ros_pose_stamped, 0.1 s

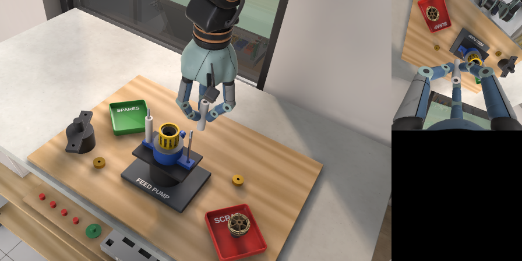R 441 -239 253, 1 -1 -100, 9 100 -1, 11, tips 0 -14 146, 11 7 146, -11 6 145. Camera -19 -392 689, 67 24 -71, 41 -91 9
pose: {position: {x: 0.4412, y: -0.2390, z: 0.2530}, orientation: {x: 0.044, y: 0.999, z: -0.006, w: 0.007}}
gripper: {position: 0.0106}
thumb: {thumb_x: 0.0000, thumb_y: -0.0136, thumb_z: 0.1460}
index: {index_x: 0.0113, index_y: 0.0066, index_z: 0.1458}
middle: {middle_x: -0.0115, middle_y: 0.0065, middle_z: 0.1454}

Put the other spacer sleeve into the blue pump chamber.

pose: {position: {x: 0.4385, y: -0.2249, z: 0.2570}, orientation: {x: 0.062, y: 0.998, z: 0.000, w: 0.005}}
gripper: {position: 0.0000}
thumb: {thumb_x: 0.0000, thumb_y: -0.0064, thumb_z: 0.1427}
index: {index_x: 0.0019, index_y: 0.0014, index_z: 0.1410}
middle: {middle_x: -0.0028, middle_y: 0.0013, middle_z: 0.1410}
